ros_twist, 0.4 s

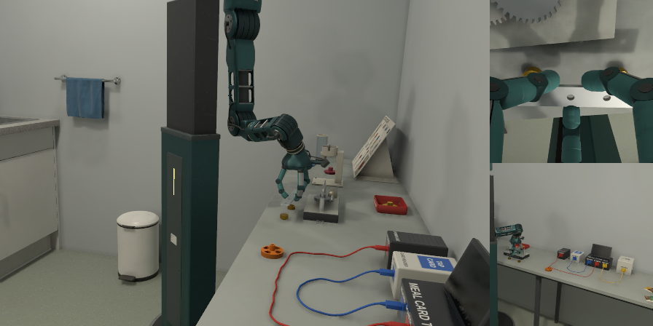R 127 -278 64, 0 1 -100, -99 -13 0, 30, tips 0 -21 151, 17 10 150, -24 14 152. Base. Camera -788 -1301 453, 56 80 -21, 83 -56 4

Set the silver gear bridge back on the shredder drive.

twist: {linear: {x: 0.188, y: -0.051, z: 0.089}, angular: {x: 0.03, y: 0.00, z: 0.13}}
gripper: {position: 0.015}
thumb: {thumb_x: 0.000, thumb_y: 0.000, thumb_z: 0.000}
index: {index_x: 0.000, index_y: 0.000, index_z: 0.000}
middle: {middle_x: 0.000, middle_y: 0.000, middle_z: 0.000}
cmd_vel: {linear: {x: 0.000, y: 0.000}, angular: {z: 0.000}}
